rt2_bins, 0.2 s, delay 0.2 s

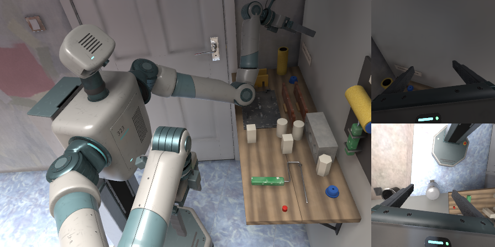R 389 -210 301, 0 0 -100, 0 100 0, 128. L 638 692 354, 79 33 -51, 52 -80 29, 128. Base. Camera 616 -579 997, -33 66 -67, 94 30 -16

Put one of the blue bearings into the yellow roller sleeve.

0 128 128 128 128 128 128 0 117 142 109 122 129 125 0 128 128 128
